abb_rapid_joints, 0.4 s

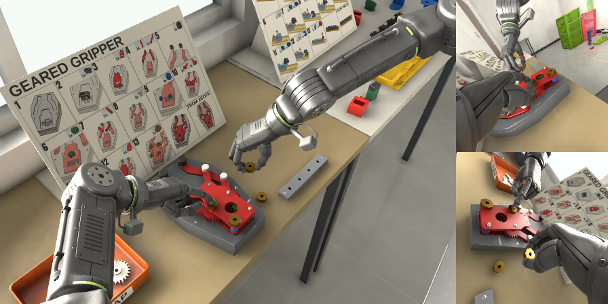R joints 111 57 -124 120 68 -38 38, 486 -164 81, 0 0 -100, 81 59 -1, 16, tips 12 26 104, 19 54 105, 5 55 105, -9 36 47, -19 35 42. L joints 80 22 -92 64 137 -71 -65, 514 1 66, -32 -17 -93, 14 97 -22, 0, tips 27 -65 79, 24 -92 102, 4 -33 54, -8 -31 50, -19 -31 46. Torso joints 605. Base. Camera 199 316 701, 40 -56 -72, -80 -59 1
T_ROB_R: MoveAbsJ [110.6,56.8,-123.8,120.5,68.5,-38.4,37.8], vmax, fine, tool0;
T_ROB_R: g_MoveTo 16.1;
T_ROB_R: Set_thumb [11.7,25.7,104.2];
T_ROB_R: Set_index [19.5,54.1,104.8];
T_ROB_R: Set_middle [5.5,54.6,104.9];
T_ROB_R: Set_ring [-8.9,35.6,46.7];
T_ROB_R: Set_little [-18.6,35.4,42.5];
T_ROB_L: MoveAbsJ [80.2,21.6,-91.6,63.6,137.0,-70.8,-65.4], vmax, fine, tool0;
T_ROB_L: g_MoveTo 0.0;
T_ROB_L: Set_thumb [27.1,-65.3,79.5];
T_ROB_L: Set_index [24.2,-91.9,102.0];
T_ROB_L: Set_middle [4.3,-33.5,53.8];
T_ROB_L: Set_ring [-8.3,-31.2,49.5];
T_ROB_L: Set_little [-18.6,-31.3,45.8];
Set_torso [604.7];
Set_base [0.0,0.0,0.0];

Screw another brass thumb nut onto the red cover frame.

T_ROB_R: MoveAbsJ [108.9,54.4,-117.5,115.1,106.0,-38.8,-17.2], vmax, fine, tool0;
T_ROB_R: g_MoveTo 1.5;
T_ROB_R: Set_thumb [13.0,36.5,101.3];
T_ROB_R: Set_index [18.7,48.5,103.2];
T_ROB_R: Set_middle [5.3,50.1,103.6];
T_ROB_R: Set_ring [-9.1,35.8,46.5];
T_ROB_R: Set_little [-18.1,34.9,42.9];
T_ROB_L: MoveAbsJ [80.3,21.3,-92.2,63.5,136.4,-70.6,-65.1], vmax, fine, tool0;
T_ROB_L: Set_thumb [27.0,-65.2,79.4];
T_ROB_L: Set_index [21.2,-81.5,105.0];
T_ROB_L: Set_middle [4.2,-33.5,53.7];
T_ROB_L: Set_ring [-8.4,-31.6,48.8];
T_ROB_L: Set_little [-18.0,-31.1,46.1];
Set_base [0.1,-0.1,0.0];
